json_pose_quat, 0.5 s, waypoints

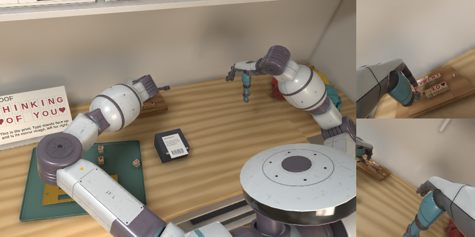R 720 -283 245, 0 0 -100, 100 0 0, 119, tips 21 -14 152, 30 130 154, 6 130 155. L 927 111 87, 15 0 -99, -98 -9 -15, 4, tips 22 -41 153, 24 -75 155, 9 -56 78. Base. Camera -13 418 1018, 60 -35 -72, -39 -91 12
{"right": {"position": [0.720, -0.283, 0.245], "rotation": [0.000, 0.707, 0.707, -0.001], "gripper": 0.119, "thumb": [0.021, -0.014, 0.152], "index": [0.030, 0.130, 0.154], "middle": [0.006, 0.130, 0.155]}, "left": {"position": [0.927, 0.111, 0.087], "rotation": [0.052, -0.737, 0.672, -0.056], "gripper": 0.004, "thumb": [0.022, -0.041, 0.153], "index": [0.024, -0.075, 0.155], "middle": [0.009, -0.056, 0.078]}, "base": [0.000, 0.000, 0.000]}

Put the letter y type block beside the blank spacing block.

{"right": {"position": [0.720, -0.282, 0.245]}, "left": {"position": [0.930, 0.109, 0.079], "rotation": [0.055, -0.737, 0.671, -0.060], "gripper": 0.000, "thumb": [0.023, -0.056, 0.148], "index": [0.026, -0.058, 0.149]}}
